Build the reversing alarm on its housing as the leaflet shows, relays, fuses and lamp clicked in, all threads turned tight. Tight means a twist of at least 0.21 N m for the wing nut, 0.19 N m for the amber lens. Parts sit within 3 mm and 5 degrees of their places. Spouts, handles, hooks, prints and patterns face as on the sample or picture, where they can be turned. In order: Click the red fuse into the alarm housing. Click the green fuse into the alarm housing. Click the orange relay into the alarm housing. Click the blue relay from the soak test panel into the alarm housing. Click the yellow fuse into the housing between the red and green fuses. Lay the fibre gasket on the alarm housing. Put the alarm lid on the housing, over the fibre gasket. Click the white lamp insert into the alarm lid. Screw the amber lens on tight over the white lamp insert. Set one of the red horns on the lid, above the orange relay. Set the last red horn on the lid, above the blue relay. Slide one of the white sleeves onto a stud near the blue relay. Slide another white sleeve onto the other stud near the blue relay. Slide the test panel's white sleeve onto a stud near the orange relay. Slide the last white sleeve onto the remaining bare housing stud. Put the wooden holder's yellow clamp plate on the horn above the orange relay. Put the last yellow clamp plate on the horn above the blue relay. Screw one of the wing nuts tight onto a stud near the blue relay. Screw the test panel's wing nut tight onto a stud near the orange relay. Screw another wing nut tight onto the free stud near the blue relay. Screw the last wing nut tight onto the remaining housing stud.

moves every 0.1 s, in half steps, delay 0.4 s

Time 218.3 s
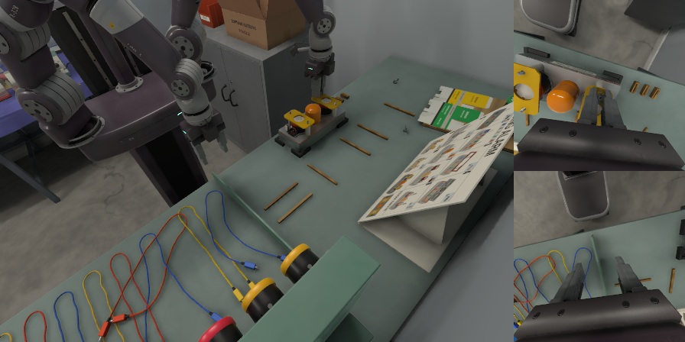C550 R454625372499600500578500563057e410513376 L537631442501600500582499557013e492520442

L496498500500608500500
L496498502500608500500
L496498502500606500500
L496498502500606500500
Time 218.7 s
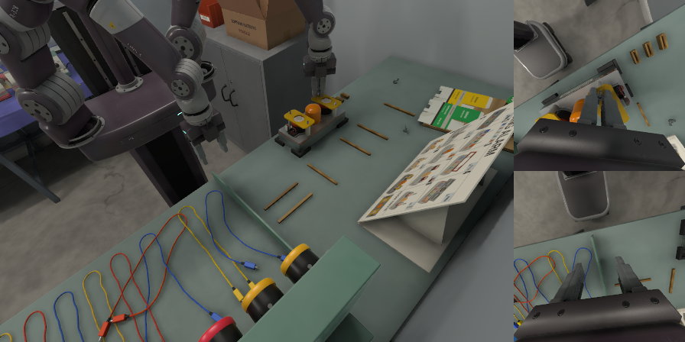C550 R454625372499600500578500563057e411513376 L537631442501600500598499479013e492520442

L496498502500600500500
L496498502500562500500
L496498500500522500500
hold
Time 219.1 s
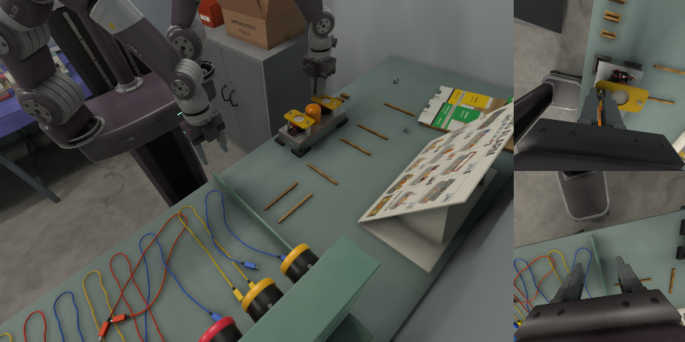C550 R454625372499600500578500563057e411513376 L537631442501600500551500414013e492520442

hold
L496498500500500500525
hold
hold
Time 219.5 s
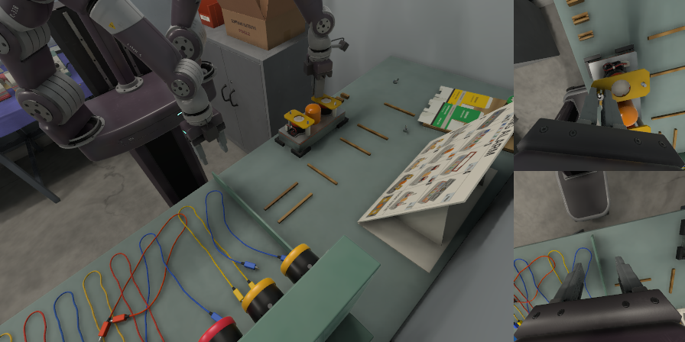C550 R454625372499600500578500563057e410513376 L537631442501600500525500403013e491520442

hold
L500498500500492500500
L498498500500454500500
L498496500500414500500
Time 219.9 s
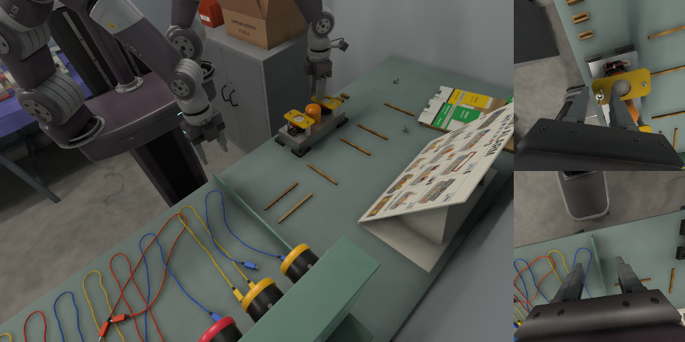C550 R454625372500600500578500563057e410513376 L536631442501600500525500403038e491520442

L498496500500396500500
L498496500502392500500
L496498500502392500500
L498498500500392500500
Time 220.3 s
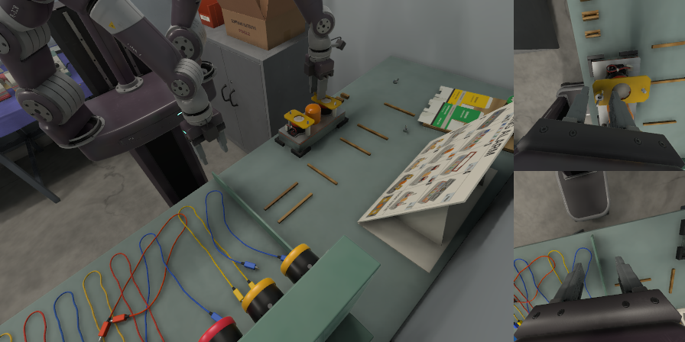C550 R454625372499600500578500563057e411513376 L537631442501600500556500417038e492520442

L498498500500392500500
L498498500500392500500
L498498500500392500500
L498498500500392500500
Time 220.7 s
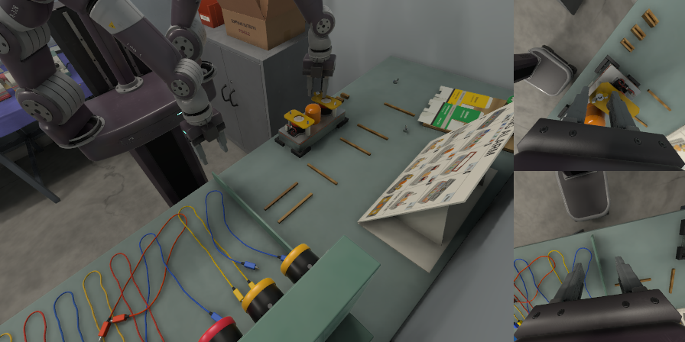C550 R454625372500600500578500563057e411513376 L537631442500600500599500485038e492520442

L498498500500390500500
L498498500500392500500
L498498500500392500500
L496498500500392500500
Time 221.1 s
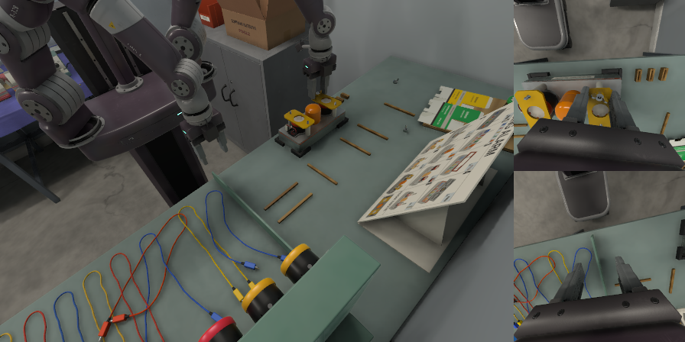C550 R454625372499600500578500563057e411513376 L537631442500600500578500563038e492520442

L496496502500392500500
L498496502502392498500
L498498500502392500500
L496498500500392500500
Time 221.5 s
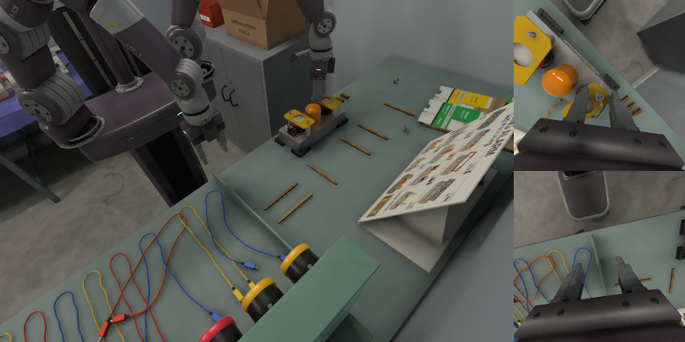C550 R454625372499600500578500563057e411513376 L537631442500600500507500600038e492520442

L498498500500392498500
L498498500500392498500
L496498500500392500500
L496498500500392500500
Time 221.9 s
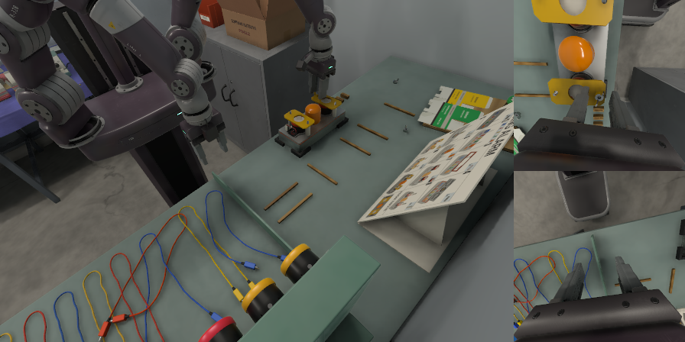C550 R454625372499600500578500563057e411513376 L537631442500600501431499572038e492520442

L498498500500392498500
L498498500500392498500
L496496500500394500500
L496496500500392500500
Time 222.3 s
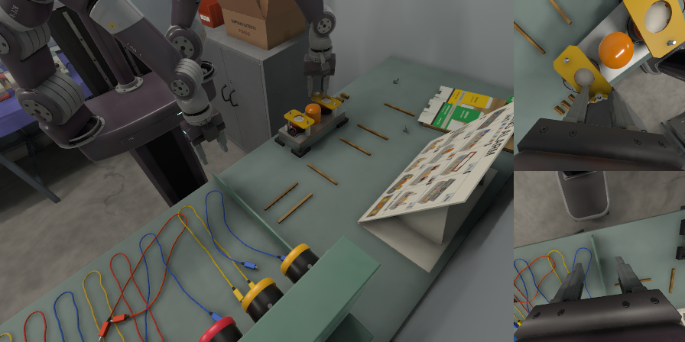C550 R454625372500600500578500563057e411513376 L537631442500600500400500498038e492520442

L496498500500392500500
L496498500500398500500
L498498500500438500500
L498498500
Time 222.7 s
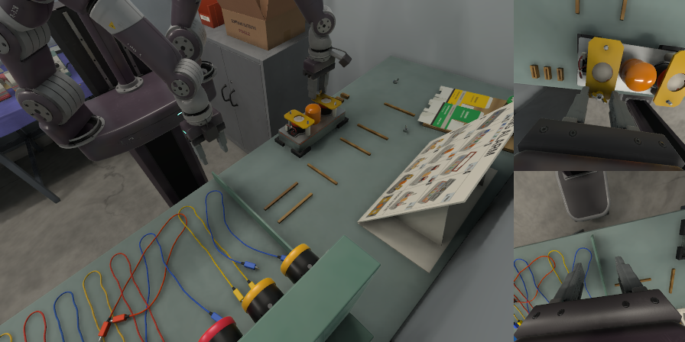C550 R454625372499600500578500563057e411513376 L537631442500600500434500425038e492520442

L498498500500498498500
L496498500500500498462
L496498500500500500500
hold
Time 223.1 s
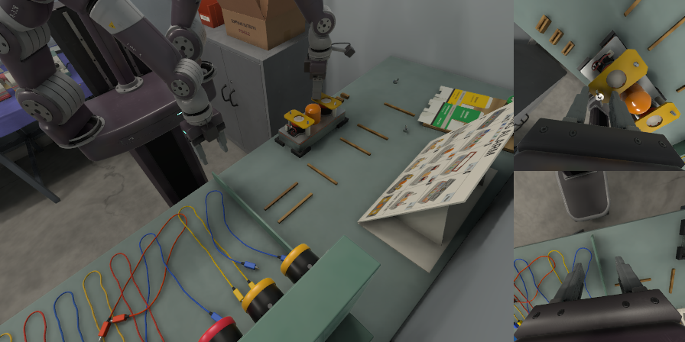C550 R454625372499600500578500563057e411513376 L537631442500600500476500403038e492520442

hold
L498496500500508500500
L498498500500546500500
L498498500500586500500
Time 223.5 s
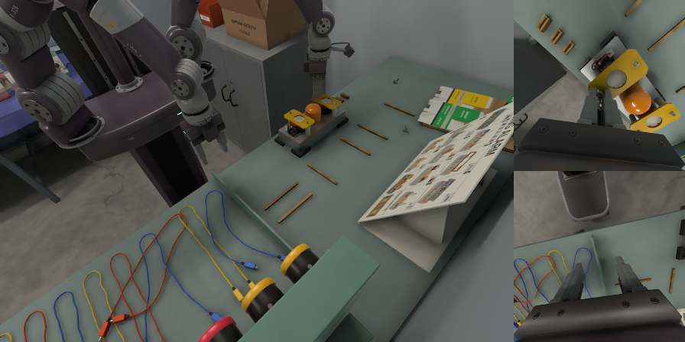C550 R454625372500600500578500563057e411513376 L537631442501600500477500403013e492520442

L498498500500604500500
L498498500500610500500
L498498500500608500500
L498498498500608500500
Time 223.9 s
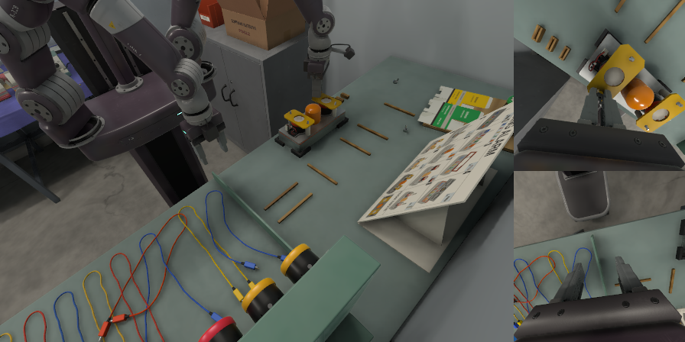C550 R454625372500600500578500563057e411513376 L537631442500600500446500416012e492520442

L498498498500608498500
L498498498500608498500
L498498498500610500500
L496498498500608500500
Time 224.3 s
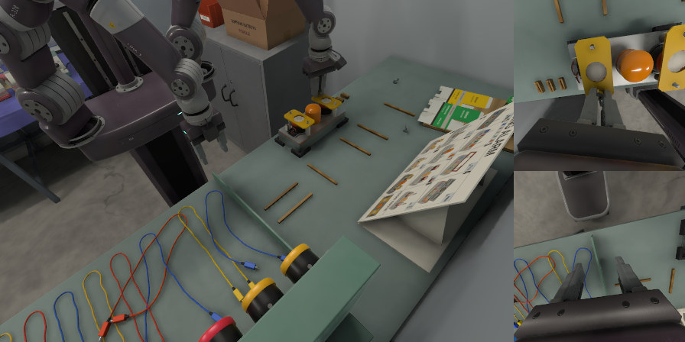C550 R454625372499600500578500563057e410513376 L537631443500600500401500484012e492520442

L496498498500610500500
L496498498500608500500
L496498498500608500500
L494498498500608500500
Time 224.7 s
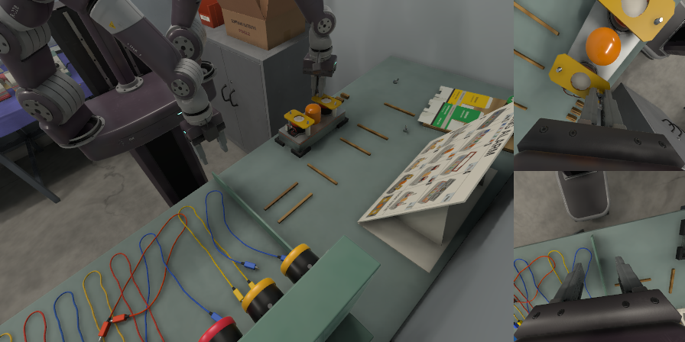C550 R454625372499600500578500563057e410513376 L537631442500600500421500561012e492520442

L494498498500608500500
L494498498500608500500
L494498500500610500500
L494498500500610500500
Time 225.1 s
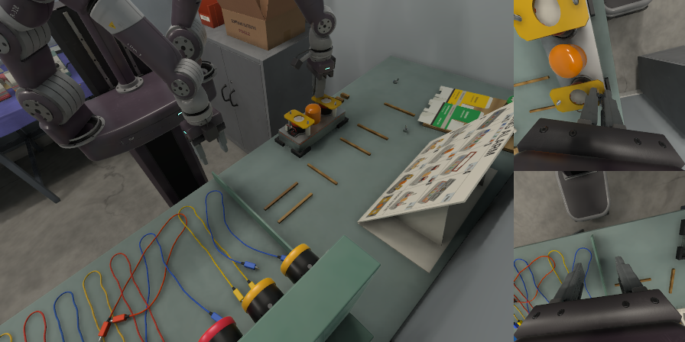C550 R454625372499600500578500563057e410513376 L537631442500600501492499600012e492520442

L494498500500608502500
L494498500500608502500
L494498502500608500500
L496498502500608500500
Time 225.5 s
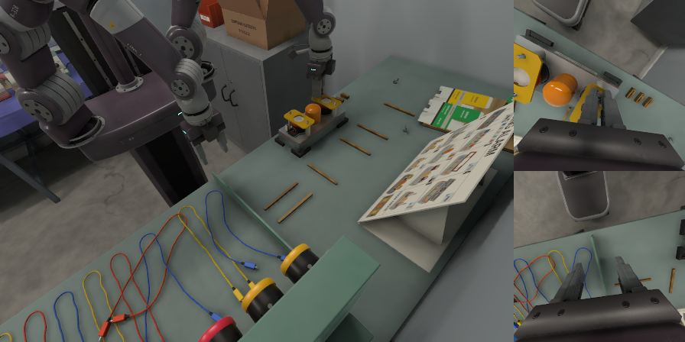C550 R454625372499600500578500563057e410513376 L537631442501600501568499573012e492520442

L496498502500608502500
L496498502500608500500
L496498502500608500500
L498498502500608500500
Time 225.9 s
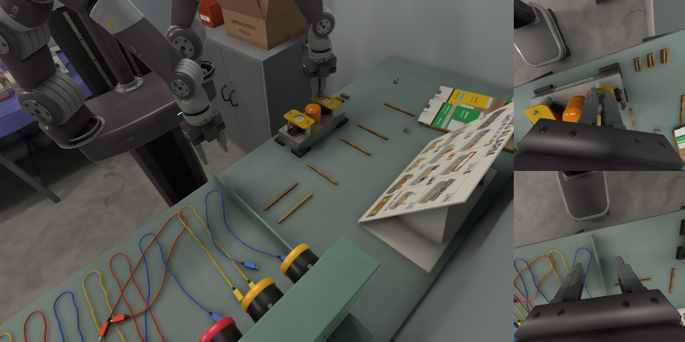C550 R454625372500600500578500563057e410513376 L537631442501600500600499500012e492520442

L498498502500608500500
L498498502500602500500
L498498502500564500500
hold
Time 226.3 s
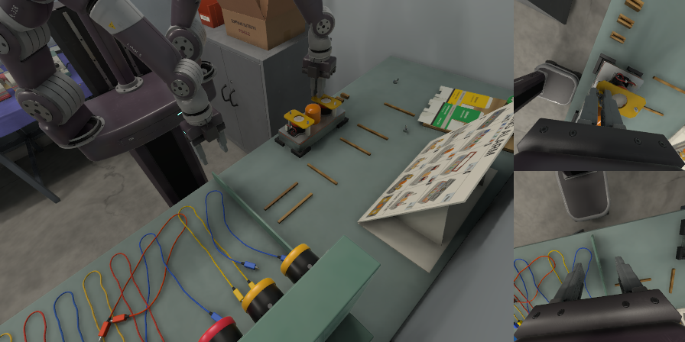C550 R454625372500600500578500563057e411513376 L537631442501600500567500426012e492520442

hold
L498498500500500500500
hold
hold
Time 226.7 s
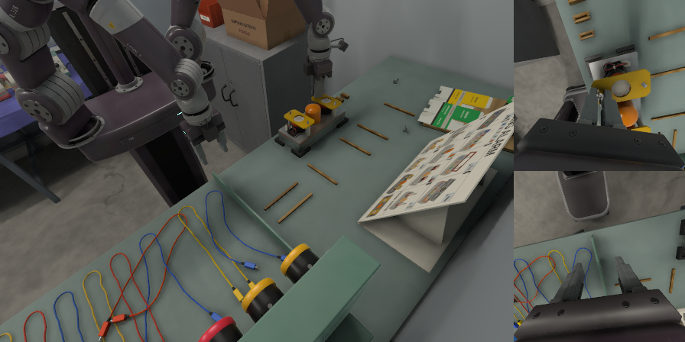C550 R454625372500600500578500563057e411513376 L536631442501600500525500403012e492520442

L498498500500500500525
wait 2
L498498500
L498498500500492500500
L498498500500454500500
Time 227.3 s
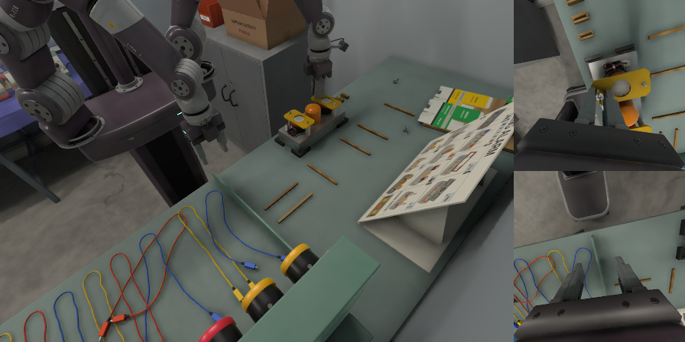C550 R454625372499600500578500563057e411513376 L537631442501600500524500403037e492520442

L496496500500412500500
L496496500500394500500
L498498500500392500500
L498498500500392500500
